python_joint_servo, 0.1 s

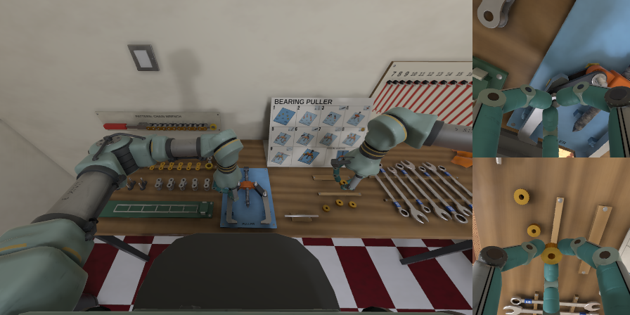R joints 115 66 -125 112 -112 89 -140, 440 -382 100, 0 0 -100, 92 -40 0, 19, tips 0 -17 146, 15 9 147, -16 9 146. L joints 77 19 -87 109 -140 114 22, 434 28 44, 0 0 -100, 86 -51 0, 9, tips 0 15 132, 7 -4 132, -12 -8 133. Torso joints 330. Base. Head 0 46. Camera 121 -2 566, 69 0 -73, 0 -100 0
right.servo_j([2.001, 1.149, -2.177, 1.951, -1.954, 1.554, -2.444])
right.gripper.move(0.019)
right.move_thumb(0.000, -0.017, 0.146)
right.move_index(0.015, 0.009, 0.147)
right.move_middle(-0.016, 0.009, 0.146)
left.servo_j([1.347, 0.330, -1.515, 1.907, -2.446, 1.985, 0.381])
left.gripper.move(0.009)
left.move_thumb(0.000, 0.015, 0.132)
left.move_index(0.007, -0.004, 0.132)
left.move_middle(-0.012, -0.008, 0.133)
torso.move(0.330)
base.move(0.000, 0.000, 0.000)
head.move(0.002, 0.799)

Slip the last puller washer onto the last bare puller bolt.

right.gripper.move(0.004)
right.move_thumb(-0.001, -0.006, 0.141)
right.move_index(0.002, 0.001, 0.139)
right.move_middle(-0.002, 0.002, 0.139)
left.servo_j([1.335, 0.331, -1.522, 1.904, -2.455, 1.974, 0.383])
left.gripper.move(0.000)
left.move_thumb(0.000, 0.011, 0.130)
left.move_index(0.004, -0.002, 0.130)
left.move_middle(-0.009, -0.005, 0.131)
